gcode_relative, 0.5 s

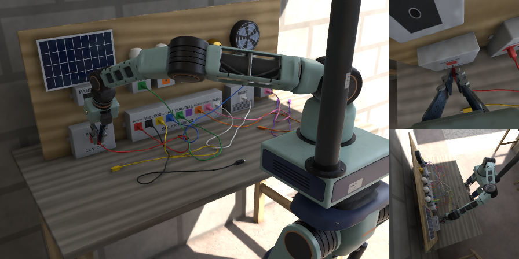R 653 397 80, 49 0 -87, -2 -100 -1, 11. Base. Camera -566 803 684, 75 -50 -43, -56 -83 -3

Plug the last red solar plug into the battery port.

G91 G1 X21.2 Y-0.1 Z-0.3 A0.0 B0.0 C0.0 S0.0
M100 (base) -0.4 -0.1 0.0
